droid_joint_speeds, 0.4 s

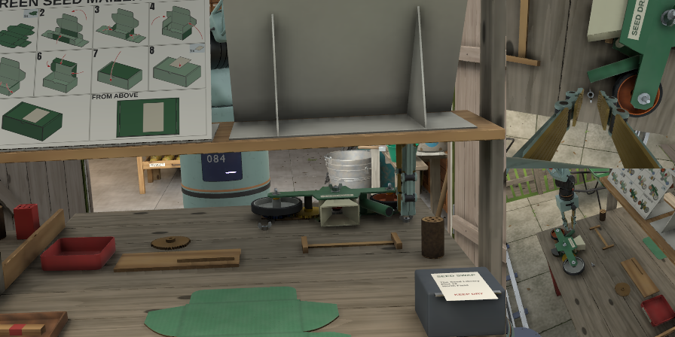R joints -37 51 101 0 28 -55, 666 474 896, 0 0 -100, -100 -3 0, 33. Torso joints 232. Camera 2398 171 1363, -98 -3 -21, -2 100 -5

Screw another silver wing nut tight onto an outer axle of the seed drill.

[0.00, 0.05, 0.00, 0.00, -0.05, 0.00, 0.82, 0.000]
